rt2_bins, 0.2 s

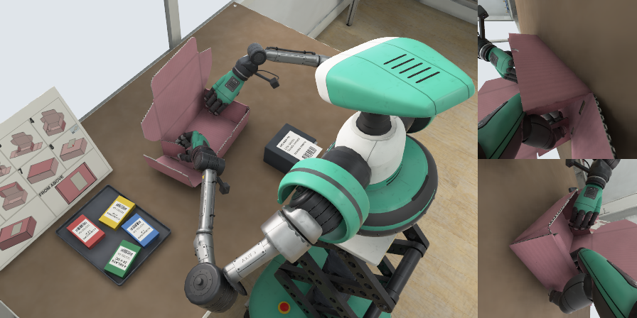R 559 -71 24, 45 8 -89, -15 99 1, 21, tips 15 33 123, 21 69 125, 4 68 125, -13 65 121, -28 66 109. L 522 149 28, 76 23 -61, -18 97 13, 0, tips 16 -37 124, 22 -51 126, 4 -49 123, -12 -45 120, -28 -49 109. Base. Camera -107 746 1164, 34 -49 -80, -80 -60 3

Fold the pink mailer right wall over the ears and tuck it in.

0 128 126 128 129 126 129 243 128 129 128 128 127 128 128 126 128 128 128 128 128 127 128 128 128 128 128 128 128 255 128 128 128 128 128 128 128 128 128 128 128 128 128 128 128 128 128 128
